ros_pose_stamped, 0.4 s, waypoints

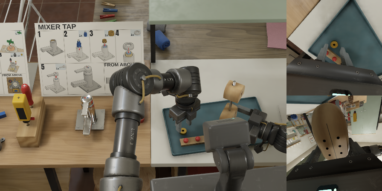R 474 -123 177, 58 82 -1, -82 58 0, 84. L 544 10 53, 0 0 -100, 55 -84 0, 40. Base. Camera -462 226 1409, 65 -5 -76, -10 -99 -3
right_pose: {position: {x: 0.4742, y: -0.1231, z: 0.1769}, orientation: {x: -0.326, y: 0.630, z: 0.325, w: 0.626}}
right_gripper: {position: 0.0841}
left_pose: {position: {x: 0.5439, y: 0.0104, z: 0.0530}, orientation: {x: -0.958, y: -0.287, z: 0.002, w: 0.000}}
left_gripper: {position: 0.0396}
base: {forward: 0.0000, left: 0.0000, turn_left: 0.000}

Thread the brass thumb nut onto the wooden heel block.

right_pose: {position: {x: 0.4742, y: -0.1230, z: 0.1775}, orientation: {x: -0.325, y: 0.629, z: 0.326, w: 0.626}}
right_gripper: {position: 0.0741}
left_pose: {position: {x: 0.5440, y: 0.0118, z: 0.0195}, orientation: {x: -0.958, y: -0.287, z: 0.002, w: 0.000}}
